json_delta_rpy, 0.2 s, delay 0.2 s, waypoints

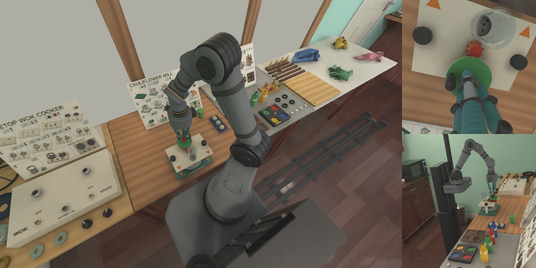R 422 -20 165, 0 0 -100, -85 53 0, 21. Base. Head -31 55. Camera 1 132 838, 49 -29 -82, -52 -86 0

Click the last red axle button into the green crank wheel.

{"arm": {"position": {"x": 0.2, "y": 0.1, "z": -12.8}, "rotation": {"roll": 0.0, "pitch": -0.1, "yaw": 0.1}, "grip": 0.07}, "base": {"forward": 0.0, "left": -0.4, "turn_left": 0.0}, "head": {"pan": 0.9, "tilt": 0.2}}
